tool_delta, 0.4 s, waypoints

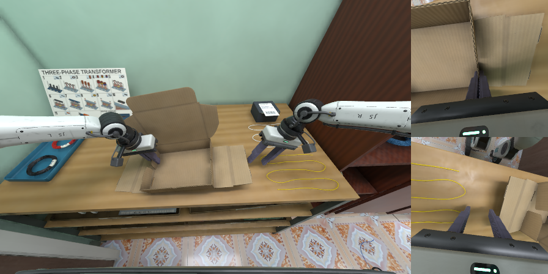R 214 479 315, -29 96 -1, -96 -29 -3, 56. L -216 512 335, 18 97 18, -98 19 -3, 2. Base. Head 0 47. Camera 529, 0 73 68, 100 0 0

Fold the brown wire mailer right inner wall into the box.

R515520511493500507500 L502504510499500499498 E500499
